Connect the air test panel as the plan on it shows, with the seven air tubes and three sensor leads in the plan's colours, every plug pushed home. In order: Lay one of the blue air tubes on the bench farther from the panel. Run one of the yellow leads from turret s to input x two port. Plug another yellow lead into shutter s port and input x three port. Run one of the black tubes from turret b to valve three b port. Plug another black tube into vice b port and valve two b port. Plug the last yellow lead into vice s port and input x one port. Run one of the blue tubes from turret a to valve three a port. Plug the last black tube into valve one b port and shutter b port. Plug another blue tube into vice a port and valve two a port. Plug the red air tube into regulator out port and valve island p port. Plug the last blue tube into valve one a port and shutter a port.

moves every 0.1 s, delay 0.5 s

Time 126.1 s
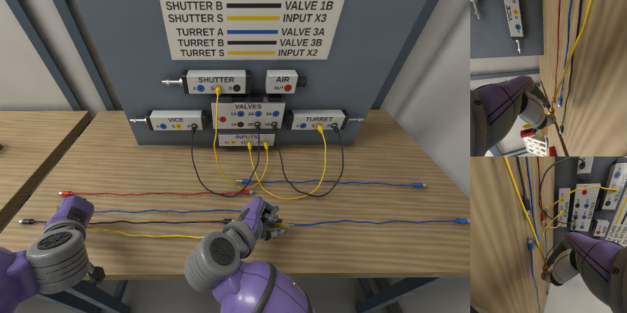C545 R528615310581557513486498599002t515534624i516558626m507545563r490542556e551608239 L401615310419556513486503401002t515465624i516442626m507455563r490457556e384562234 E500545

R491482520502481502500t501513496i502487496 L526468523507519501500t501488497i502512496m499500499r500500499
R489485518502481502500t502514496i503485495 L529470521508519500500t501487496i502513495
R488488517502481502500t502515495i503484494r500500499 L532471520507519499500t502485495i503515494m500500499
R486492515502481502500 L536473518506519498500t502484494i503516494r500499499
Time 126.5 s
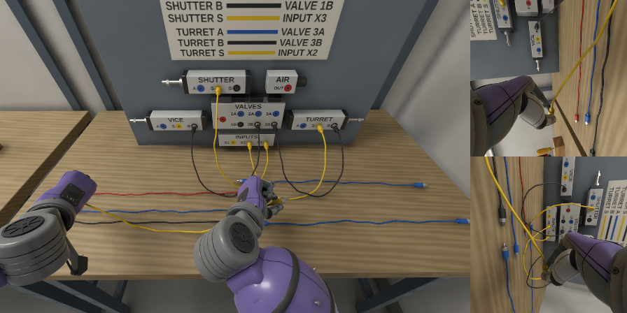C545 R525603318574558533463495593002t515534624i516558626m507545564r490542557e555607245 L409599320424554536463509408002t515465624i516442626m507455564r490457557e380553234 E500545

R485495513502481502500 L538474517505519498500
R484498513502482502500e520492509 L537477517504519498500t502485495
R484501514502482502500 L535480518504519498500
R485507517501481502500 L532487521503519498500e505504515
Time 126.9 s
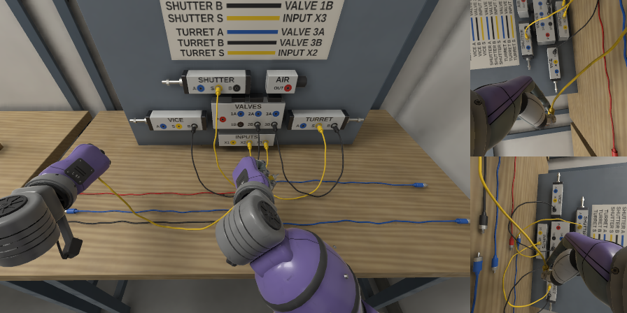C545 R520596327561559553439491579001t515535624i516557626m507545563r490543556e561605250 L421586330436548561439518422001t515465624i516442626m506455563r490457556e380550235 E500545

R487514521501481502500 L529496525501519498500
R488521526502481502500 L524506529500519498500
R489528530502480502500 L520514533499519498500
R490533532501480502500 L517521535496519499500
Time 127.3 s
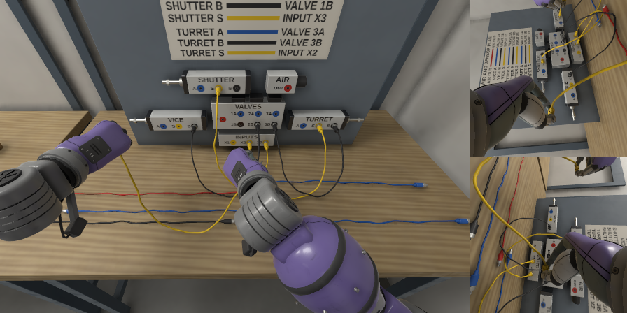C545 R514594333545558567423488562001t515535624i517557626m507545563r490543556e568602254 L435576337454545577423523440001t515465624i517442626m507455563r490457556e381551239 E500545

R491535534501481503500 L515525536495519501500
R493532534501484503500 L511529532495516502500
R495529534501486502500 L507533528495513502500
R498522531501488501500 L502535520495510502500
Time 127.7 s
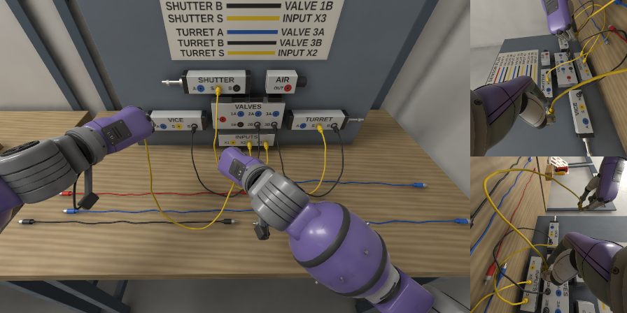C545 R506600343521557579408485536001t515535624i517557626m507545563r490543556e576597258 L450574349481544588409527467001t515465624i517442626m507455563r490456556e383554246 E500545

R501516529501491501500 L499535514495508503500
R502511527500494501500 L499532513496506503500t502487496i501513496
R501508525 L499525515t502489497i501511497
R501504522500498500500 L499517516499502501500t502493498i501508498
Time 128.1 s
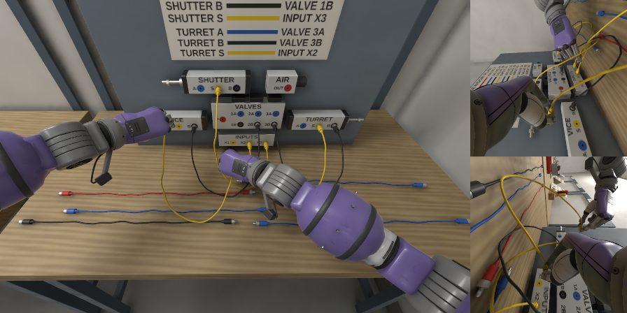C545 R501613357499556583402481511001t515535624i517557626m507545563r490543556e582590266 L457585363502549587404524489001t515465624i517442626m507455563r490456556e388549260 E500545

R500502516t502512496i501488496 L500510514m500500501r500501501
R501499510t502508498i500492498 L500503510
R500500504i500493498r500500501 Lr500501502
Rm500500501
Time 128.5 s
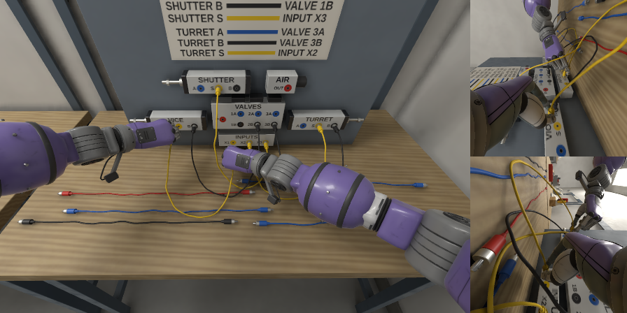C545 R501619368489555583402480500001t515535624i517557626m507545563r490543556e581578279 L457597369509554584402521498001t515465624i516442626m507455563r490456556e395543272 E500545

Ri501492497r500499501
Rt501508498r500499501
hold
R500501501500499500500 L500500502
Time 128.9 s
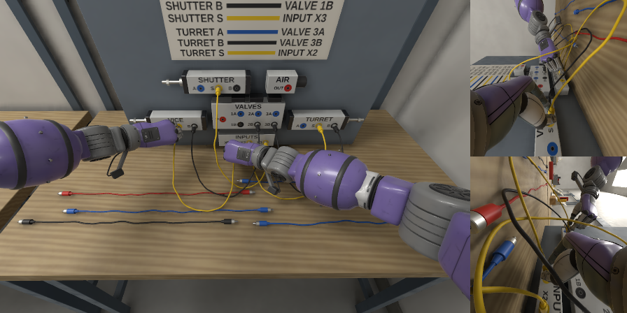C545 R501620376488555583402480499001t515535624i516558626m507545563r490543556e578570286 L457602375511554583402520499002t516465624i516442626m507455564r490457556e400544278 E500545

R500501503501497500500 L500499505500501500500
R501500505 L500499506500502500500
R501500505 L500499506
R500500505 L500500505
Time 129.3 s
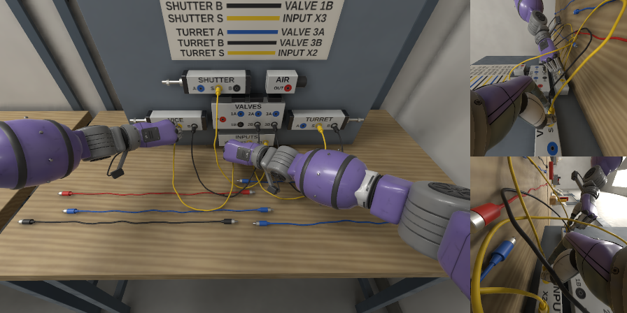C545 R501620376488555583402480499002t516534625i516558626m507545564r490542557e577570287 L457602375510554583402520499002t516465624i516442626m507455564r490458558e401544278 E500545

R500500504 L501500504
R500500503 L500500503
R500500502
L499500501
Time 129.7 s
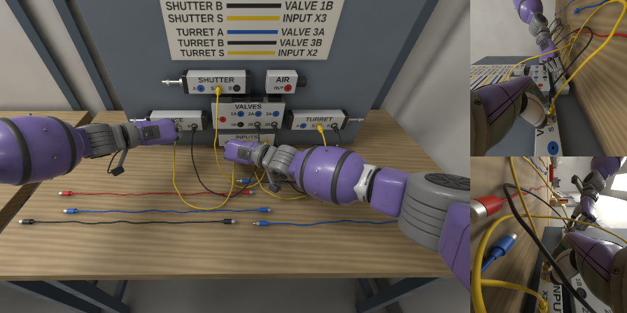C545 R501620377486554583402480496002t516534625i516558626m507545564r490542557e576567288 L457602377512555583402520501002t516465624i516442626m507455564r490458558e402543279 E500545

R500500501
hold
Rm500500501 L500500501
Rt500511497i501490497 Lt500492498i501509497m500500501
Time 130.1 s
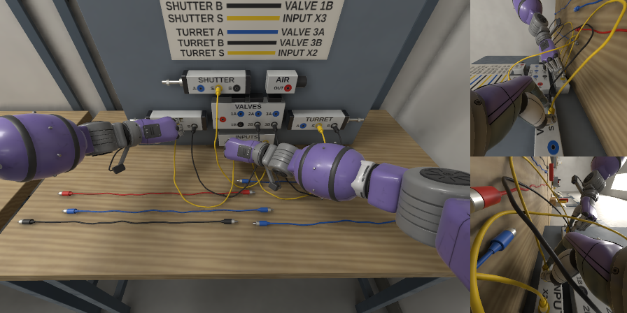C545 R501620378486554583402480496002t516534625i516558626m507545564r490542557e575566290 L457602379512555583402520501002t516465624i516442626m507455564r490458558e403543281 E500545

R500500502t501517494i503484494 L500500502t501487496i502513495
R500500503t502525489i505476489 L499500503t501485495i503516494r500500499
R500500504t503529487i506471486m500500499r500501499 L499500504t501482494i503517494m500500499r500499499
R501500505t502530486i506469484m500500498 L499500505t502479492i503520492
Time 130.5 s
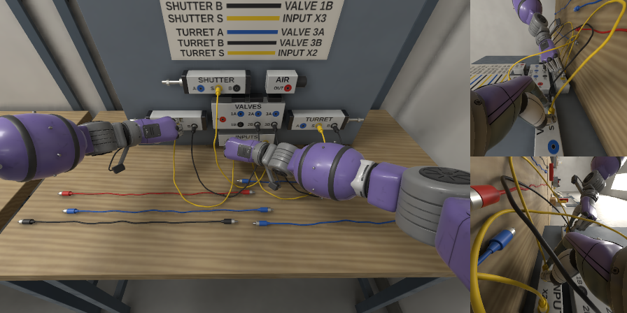C545 R501620379486554583402480496002t516534625i516558626m507545564r490542557e575565290 L457602379512554583402520501002t516465624i516442626m507455564r490458558e404543281 E500545

R501500505 L500500505t502476491i503523490r500499499
R501500506 L500501506t503474489i505526488m500500499
R501500506 L499501506t503471487i505529486
R501500506 L498501505t503470486i505531484
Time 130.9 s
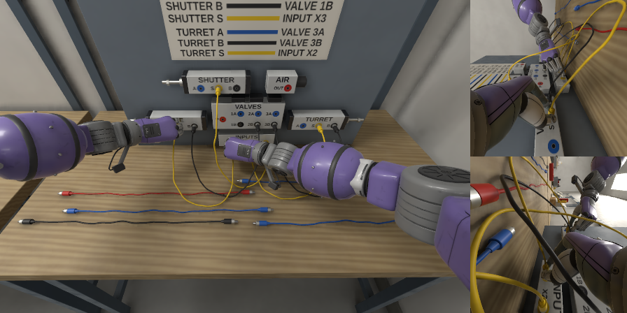C545 R501620379486554583402480496000t516536624i516558626m507545565r490542557e574565290 L457602379512555583402520501001t516465624i517443626m507455565r490458557e404543281 E500545

R501500507500500500500 L498501506
R501501507 L499501507i505531484
R502500508 L499501508
R502501509 L498501509
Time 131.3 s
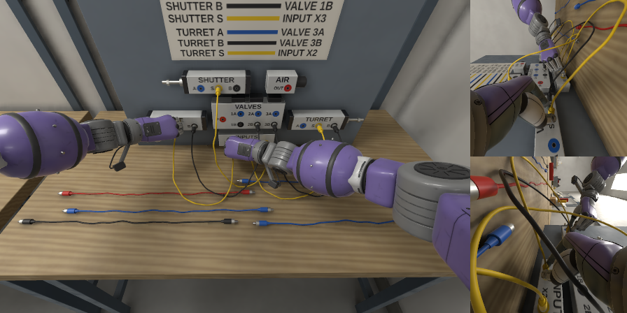C545 R501620380485554583402480496000t516536624i516558626m507545563r490543556e573564291 L457602380512555583402520501000t516464624i516443626m507455563r490456556e405543282 E500545

R502501510 L498501510
R502501511 L498501511
R502501512 L498501512
R501501510 L498501510
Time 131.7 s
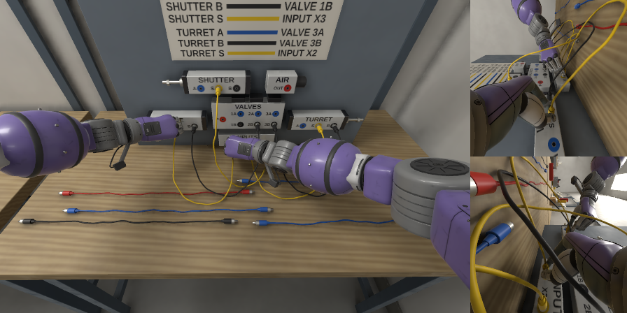C545 R501620381485554583402480495000t516537624i516558626m507545563r490543556e572563293 L457602381512555583402520501000t516464624i517442626m507455563r490456556e406543283 E500545

R502501510 L498501510
hold
hold
R502501505t501519492i503479491 L498501506t501480492i503522491
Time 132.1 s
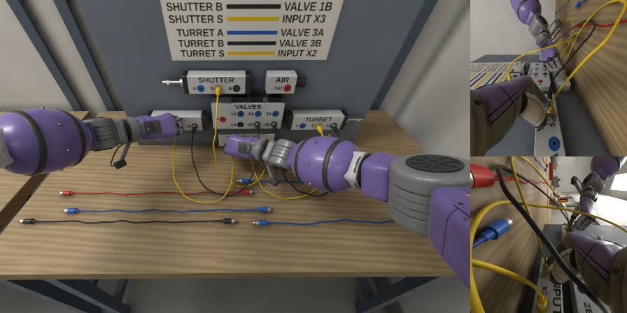C545 R501620383485554583402480495000t517537624i517558626m507545563r490543556e571562293 L457602383513555583402520502000t516463624i517442626m507455563r490456556e407543284 E500545

R502501502t500505499i500495499 L499501502t500495499i500505499
R502501502t500499500i500501500 Lt500501500i499500500
R502500501t500499500 L499501501t500501500i499499500
R502497495500501500500t500498500i500501500 L499497495500499500500t500502500i500499499
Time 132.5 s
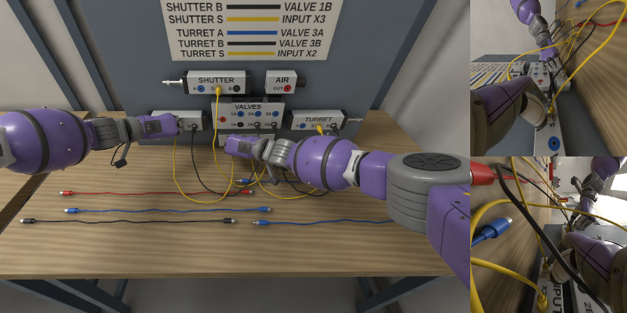C545 R501620383485554583402480495000t517537624i517558626m507545563r490543556e570562294 L457602383513555583402520502000t517463624i517442626m507455563r490456556e407544285 E500545

R502493487500502500500t500497500i500501499 L498493487500498500500t500503500i500499499
R502488478499504500500t500495500i499504499m500500502r500499502 L497489478500497500500t499506500i499495499m500500502r500501502
R501485474499505499500t499496500m500497504r500499505 L497487472500495500500t499504500i499496499m500503504r500501505
R500483475500509499500i499502500m500499507r500499505 L497490467499492501500i499498499m500501507r500501505
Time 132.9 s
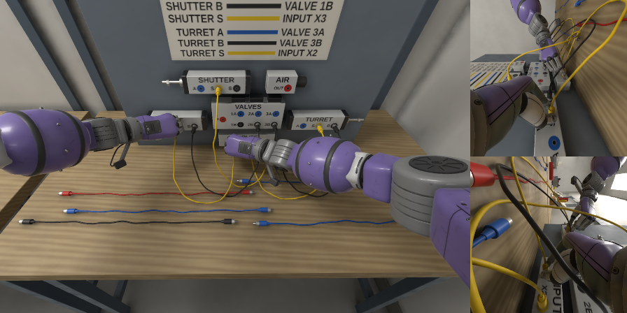C545 R502620382485554583402480496002t517535624i517560626m507545563r490543556e572562293 L457602382512554583402520501002t517465624i516440627m507455563r490456556e406543283 E500545

R500482477500513498500m500500504r500499505 L497493463498489501500t499501500i499500500m500500504r500501505
R503483480499515498500t499499500m499500503r500499504 L497494461498487501500m499500503r500501504
R501483481499516499500m499500502r500499504 L496494460499485502500i500501500m499500502r500502504e483531459
R500483480499518499500 L494494459499483502500e488525463
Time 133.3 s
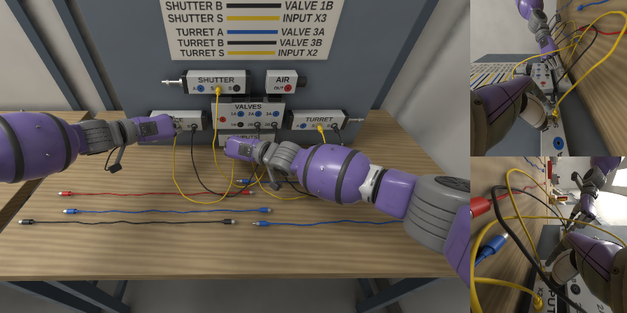C545 R502617377488555583402480499006t517532624i516562626m507545563r490543557e578567287 L456599377509555583402520498006t517468624i516438626m507455563r490457556e401542278 E500545

R498482478499519498500m500500502 L494493457499482502500m500500502r500501502
R497481477499519498500m500500502 L491494457499482502500m500500502
R497481477498519498500m500500502 L488496461499481502500m500500502
R497481478498519498500m500500502 L481500470499481501500m500500502
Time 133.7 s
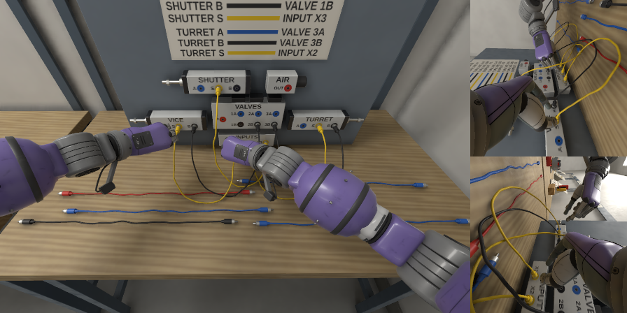C545 R504609366505557582403483517009t516530624i516564626m506543570r490541564e579585274 L454596360494557582404518480009t515471624i515435626m506457570r490459564e390549263 E500545

R497483478499519498500m500501502e474505500 L473504479498482501500
R499487478499519498500e477502502 L465508487498481502500m500499502
R502491479499519498500 L460511492498481502500
R505498480498519498500 L456512494498481502500
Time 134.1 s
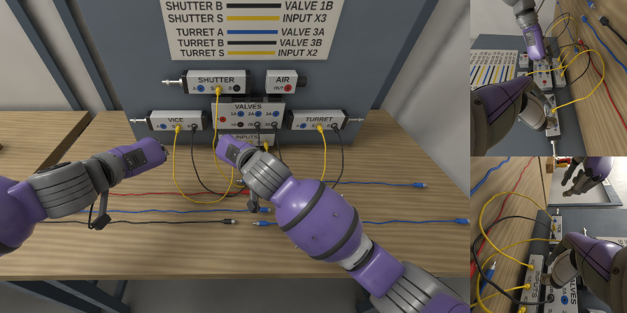C545 R505602356528558577411486543009t515529624i516564626m506543572r490541566e570595266 L450593342471558577411514456009t515471624i515436625m506457572r490460566e385556249 E500545

R508505481498518498500 L456511495498482502500
R511510482498519498500 L455511495498481502500
R512513483498519498500 L456511495498482502500
R513514483498518498500 L456510495498482502500
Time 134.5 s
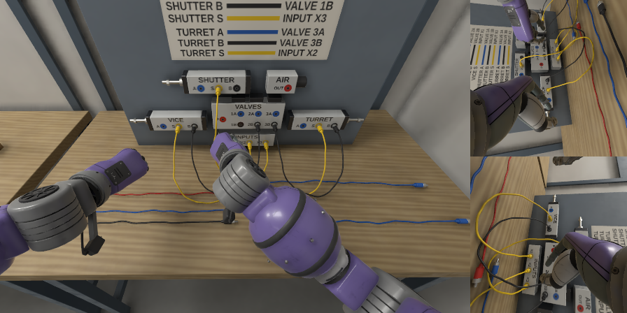C545 R506595347549558565426489566009t515529624i516564626m506543574r490541566e560598264 L437595333451559564426512433009t515471624i515436625m506457574r490460566e383555243 E500545

R514514483498518498500 L456511495498481502500
R514517484499518498500 L459513496498481502500
R513520486499518498500 L463516496498482502500
R510524490498516498500e491501496 L472522497498484502500e505512508
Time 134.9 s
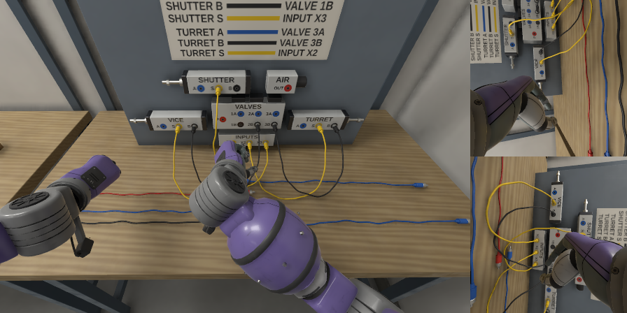C545 R512598338566559547446492584010t515529624i516564626m506544574r490541566e552600261 L417600330434559547447508416009t515471624i515436625m506456574r490460566e381553239 E500545

R506527494498515498500e490500498 L481527499498485502500
R503530497499513499500e491499502 L490529501499487502500
R501530499499511499500e495497506 L496529501499490501500
R500525501499508499500e498495510 L500526500499492501500
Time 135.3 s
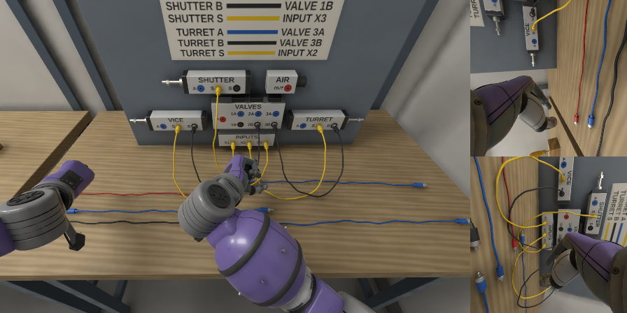C545 R518605330577558527470496595010t515529624i516564626m506544574r490541566e547602257 L398605327423558526471504404009t515471624i515436625m506456574r490460566e381553238 E500545

R500520501499506500500e499494511 L500520501499494501500
R500513501499504500500e500496507 L500512501500496501500
Re500498503 L500505500
hold
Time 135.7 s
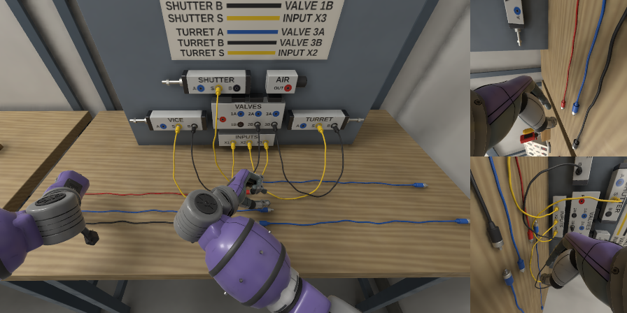C545 R521615327582557511488498599010t515529624i516564626m506544574r490541566e543603255 L391615326418557510489502401009t515471624i515436625m506456574r490460566e384560241 E500545

hold
R501505500 L500505501
R501510500 L500509501
R500513500 L500512501
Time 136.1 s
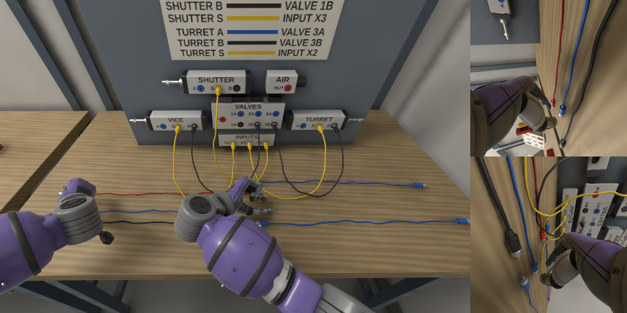C545 R521623327583555502498499600010t515529624i516564626m506544574r490541566e542601259 L391623326417556502499501400009t515471624i515436625m506456574r490460566e389567245 E500545

R500513500 L500512500
R500511500e503501500 L500511500
R500508500e504499503 L500508500
R500504500 L500504500
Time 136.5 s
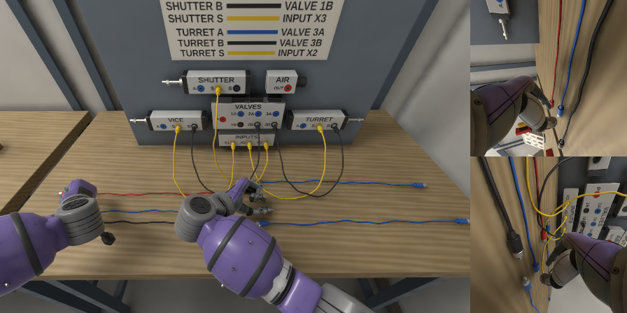C545 R521625327583556502499499600010t515529624i516564626m506544574r490541566e542601259 L391625326417556501499501400009t515471624i515436625m506456574r490460566e389568245 E500545

hold
hold
Rt500502501i500496500 Lt501498500i500502500
Rt500504500i500494500 Lt500496500i500504500
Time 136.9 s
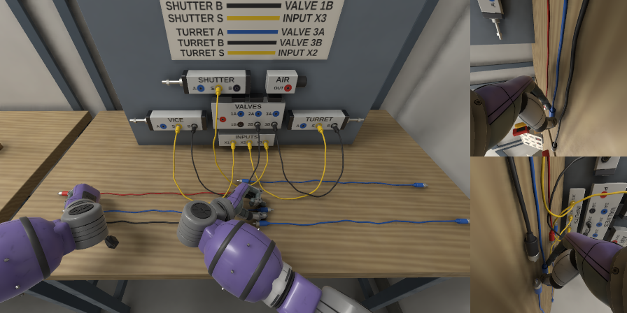C545 R521629327583556502498499600010t515529624i516564626m506544574r490541566e542601258 L391629326417556501499501400009t515471624i515436625m506456574r490460566e390570245 E500545

Rt501505500i501493500 Lt501496500
Rt501506500i501492500 Lt501496500i501506500
Ri501491499 Lt501496500i501506500
Rt500505500i501490499 Lt501496500i501507500
Rt501505498i502490497m500500499 Lt500496500i501508499
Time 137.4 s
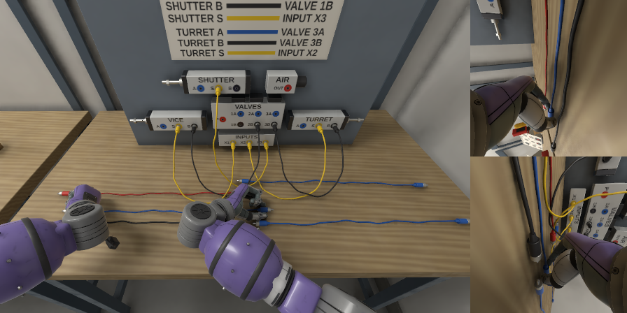C545 R521630327583556502498499600008t514530625i515563626m506544574r490541566e543601259 L391630326417556502499501400009t514470624i515436625m506456574r490460566e391571245 E500545

Rt502511496i503485495m500500497r500500497 Lt501497499i501507498
Rt502516494i503481492 Lt501491497i502512496m500500497r500499498
Rm500500497r500500497 Lt502486495i503516494r500500497
Rt502516495i504481493m500500497r500500497 Lt502485495i503517494m500500497r500500497
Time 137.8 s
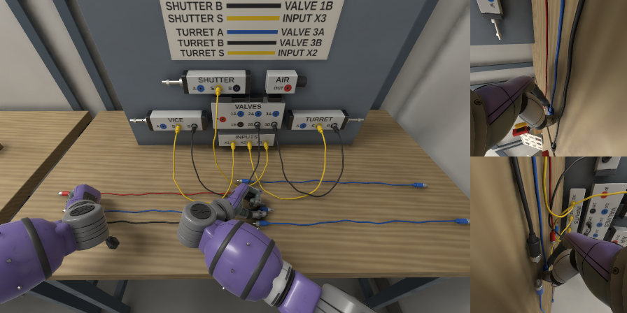C545 R521630327583556502498499600002t515534625i515559627m506544574r490541566e543601259 L391630326417556502499501400003t515466624i515439626m506456574r490460566e391571245 E500545

Rm500500497 Lt501485495i503518493m500500497r500500497
Ri503481493m500500497r500500497 Lm500500497r500500497
Lt502485495m500500497r500500497
Rm500500497r500501497 Lm500500497r500500497
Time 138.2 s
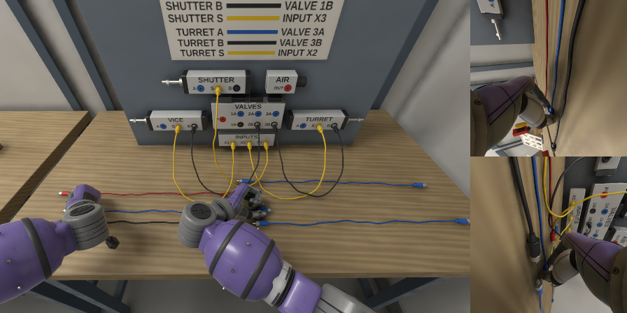C545 R521630327583556502498499600000t515535624i516558626m506544572r490541563e543601259 L391630326417555502499501400001t515465624i516441626m506456573r490459565e391571245 E500545

hold
R500500500500499501500m500500497r500501498 L500500500m500500497r500499497
R499494500500498501500 L500494500500502499500
R499485500500497500500m500501498r500501498 L501485500500504499500m500500497
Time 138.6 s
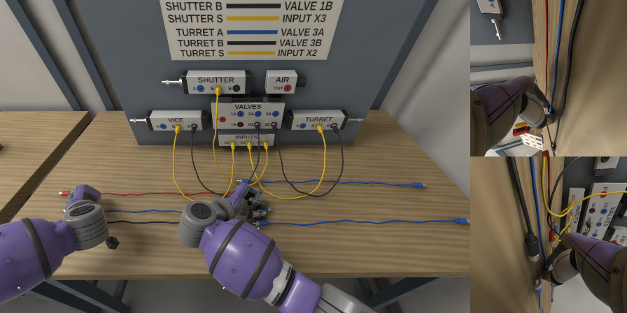C545 R521630327583556502498499600000t515535624i516557626m506544568r490541560e543601259 L391630326417555502499501400000t515464624i516442626m506456569r490460561e391571245 E500545

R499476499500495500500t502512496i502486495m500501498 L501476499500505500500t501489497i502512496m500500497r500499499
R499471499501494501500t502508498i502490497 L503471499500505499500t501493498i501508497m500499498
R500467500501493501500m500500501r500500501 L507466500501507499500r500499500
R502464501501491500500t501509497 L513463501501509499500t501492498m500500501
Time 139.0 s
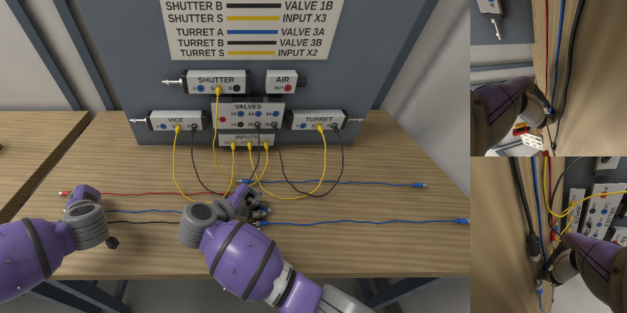C545 R521630327583556502498499600001t515535625i516557626m506544565r490542557e543601259 L391630326417556502499501400001t515465624i516442626m506456567r490459558e391571245 E500545

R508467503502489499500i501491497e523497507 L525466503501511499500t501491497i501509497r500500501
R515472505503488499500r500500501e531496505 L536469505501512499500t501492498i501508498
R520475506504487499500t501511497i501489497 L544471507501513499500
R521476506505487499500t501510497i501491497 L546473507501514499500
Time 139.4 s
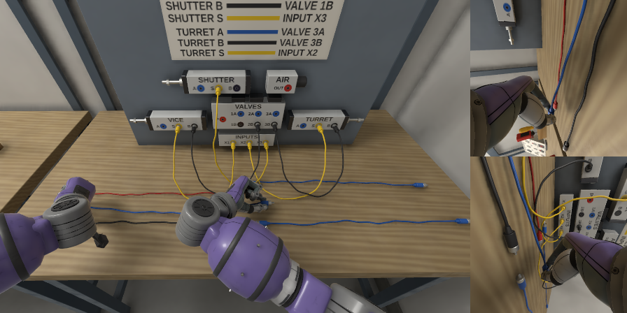C545 R521619327582557510490498599002t515534625i516557626m506545563r490543555e546601259 L392619326418557508491502400002t515465624i516442626m506455563r490458556e387565243 E500545

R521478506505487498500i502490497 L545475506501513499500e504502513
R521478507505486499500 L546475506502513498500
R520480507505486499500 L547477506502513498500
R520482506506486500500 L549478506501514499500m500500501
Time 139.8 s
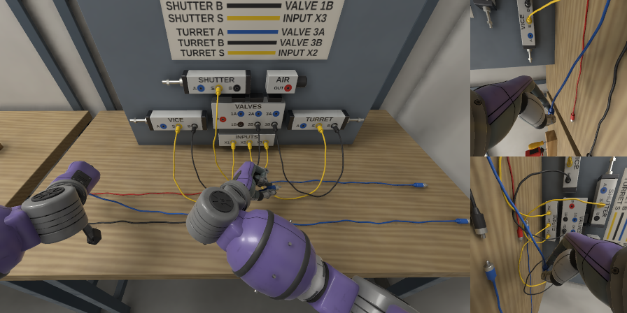C545 R525606329579556525473495596002t515534624i516557626m506545564r490543557e555600262 L404605328421558523475504403001t515465624i516442626m507455564r490458557e384559242 E500545

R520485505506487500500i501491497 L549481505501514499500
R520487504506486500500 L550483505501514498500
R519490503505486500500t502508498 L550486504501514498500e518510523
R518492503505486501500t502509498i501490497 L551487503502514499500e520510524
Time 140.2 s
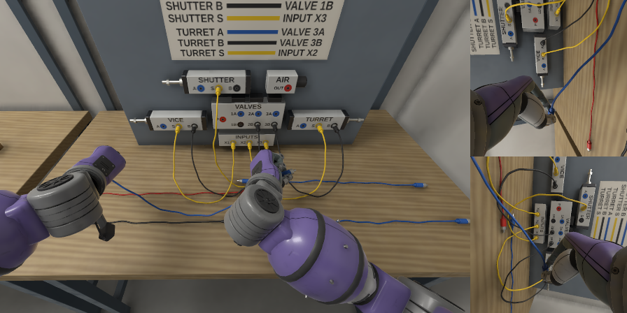C545 R532598332574553542457489590001t515534624i516557627m506545564r490543557e571598261 L421596331428558537459506409001t515465625i516442626m507455564r490458557e386560247 E500545

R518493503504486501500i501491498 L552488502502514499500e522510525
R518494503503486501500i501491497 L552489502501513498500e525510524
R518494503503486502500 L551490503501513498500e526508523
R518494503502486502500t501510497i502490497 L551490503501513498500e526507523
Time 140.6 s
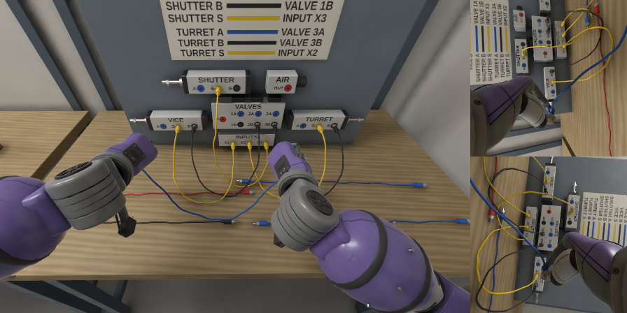C545 R541590336562547562438482576001t515535624i516557626m506545564r490543557e588592257 L445587334439559553439509421001t515465625i516442626m507455565r490458557e392565255 E500545

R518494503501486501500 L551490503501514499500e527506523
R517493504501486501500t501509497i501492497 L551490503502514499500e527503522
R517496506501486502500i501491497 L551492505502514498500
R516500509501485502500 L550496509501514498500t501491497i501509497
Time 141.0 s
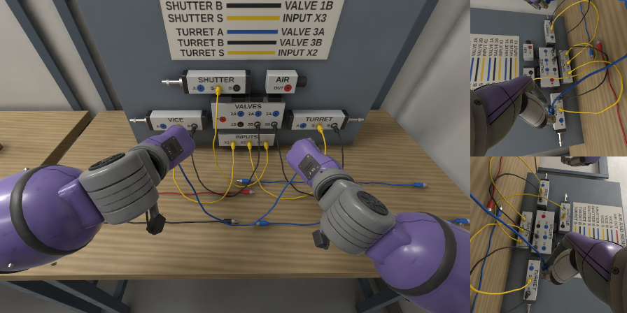C545 R547587337550545575426478563001t516535625i516557627m506545564r490543557e605582249 L465582336450559564427511433001t515465625i516442626m507455565r490458557e401569266 E500545

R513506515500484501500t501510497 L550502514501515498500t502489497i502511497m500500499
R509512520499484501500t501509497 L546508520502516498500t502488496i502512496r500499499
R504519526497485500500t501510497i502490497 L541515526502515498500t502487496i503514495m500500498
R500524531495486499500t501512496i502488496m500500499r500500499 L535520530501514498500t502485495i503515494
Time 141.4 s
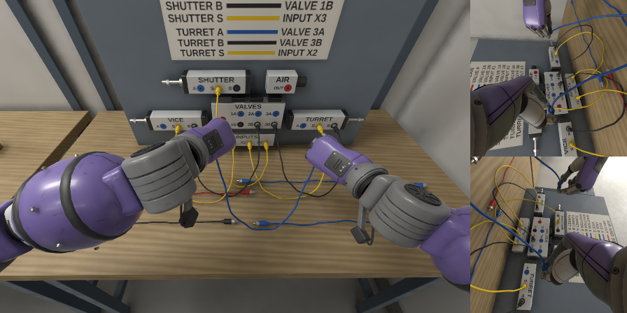C545 R554584339530543585414474544001t515535625i516557626m506545564r490543557e618567242 L490577338466558574414514451001t515465625i516442626m507455565r490458557e413571276 E500545

R499524534495486499500t501513496i502487495 L529522531501514498500t502484494i503516494
R499523535495487498500t502515495i502484494 L523520530501513498500
R499520535495489497500t503517494i503483494m500500499 L515515525501512498500i501516494
R500516535496490497500i503484494 L507508521501510498500
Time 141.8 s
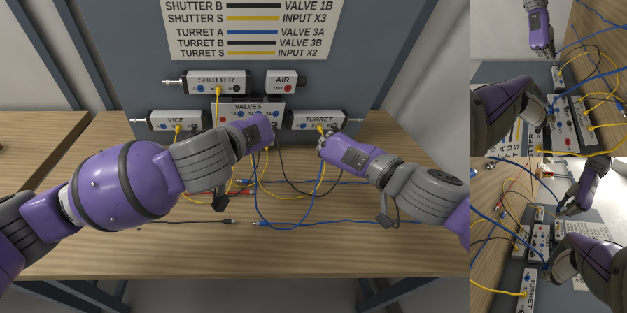C545 R559588346510544589407473524001t515535624i516557626m506545564r490543557e623559240 L511579345485557581406517471001t515465624i516442626m507455564r490457557e424572282 E500545

R501511532497493498500 L501504514501507499500
R500506528497496498500t502514495i502485494 L499501509501505499500
R500503522498498498500t502513496i502487495r500501499 L499500504t503488497i502512496m500499500r500500499
R500501517t502511497i502489497 Lt502493498i501508498
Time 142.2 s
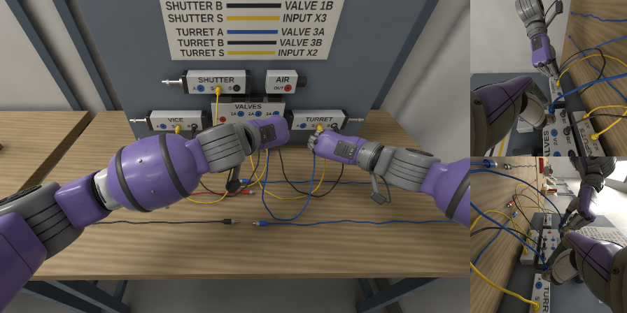C545 R558598361494550586403477507000t515535624i516556626m506545564r490543556e619553256 L524587357501556583402519489000t515464624i518442626m507455563r490457556e431572286 E500545

R500501510t501509498i501492498 Lt502492498m500500501r500500501
Rm500500501r500499501 L500501500r500501501
hold
Rt502509497r500499502
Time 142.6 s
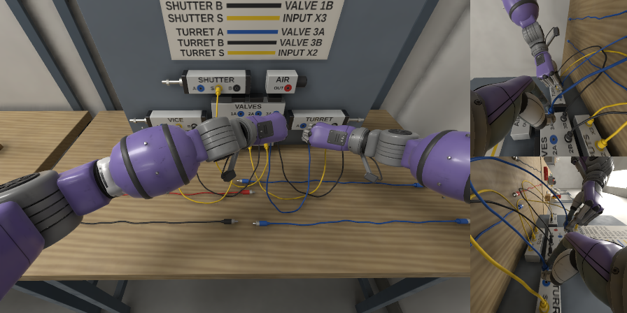C545 R557602374488554583402480499001t515535624i516556626m506545563r490543556e611550271 L525588363510554583402520499001t515465624i516442626m507455563r490457556e431568288 E500545

hold
R500500500
hold
hold
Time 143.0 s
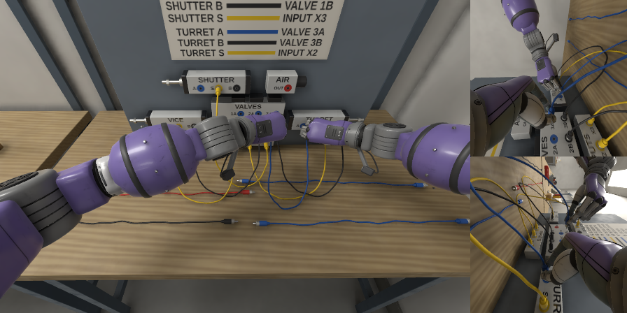C545 R557603377488555583402480499001t515535625i516557627m506545563r490543556e607550275 L525588363510554583402520499001t516465624i516442626m507455563r490457556e431567288 E500545

R500500503500499500500
R500500506500498500500
R499500507
R499500506
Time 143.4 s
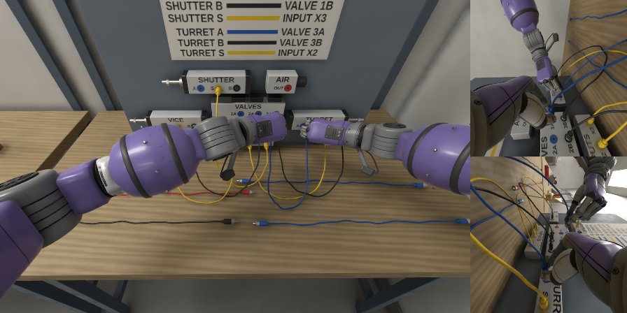C545 R557602377488555583402480499001t516535624i516557627m506545564r490542557e607550275 L525588363510554583402520499001t516465624i516442626m507455564r490458557e431567288 E500545

R500500504
R500500503
R500500503
R500500503t499509498m500499501
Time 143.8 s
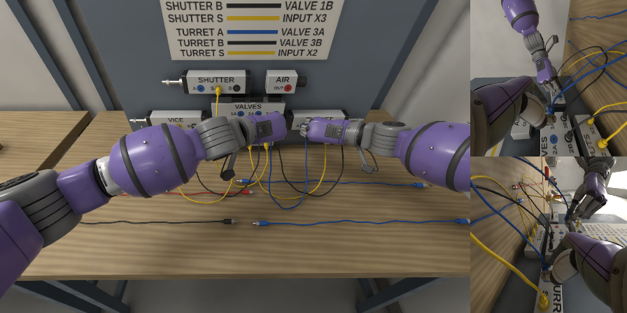C545 R558602378487555583402480498001t516535624i516557627m506545564r490542558e606550276 L525588363510554583402520499001t516465624i516442626m507455564r490458557e431567288 E500545

Ri502490496
Rt498511497i502488496m500500499r500500499
Rt498513496i502486496
Rt498515495i502485495r500501499
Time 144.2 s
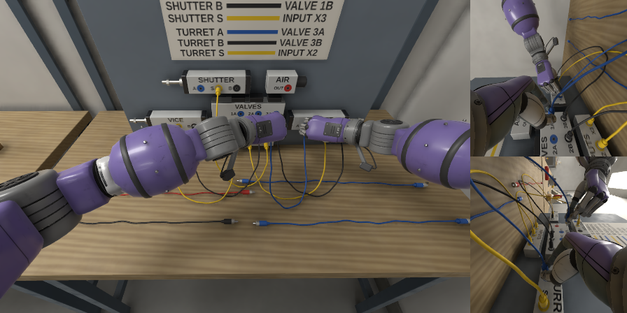C545 R557603380487555583402480497001t517535624i516557627m506545564r490542558e604550278 L525588363510554583402520499001t516465624i516442626m507455564r490458557e431567288 E500545

Rt498516494i503483494
Rt498517494i503482493
Rr500500499
Rm500500499 Lt500492498m500500501r500500501
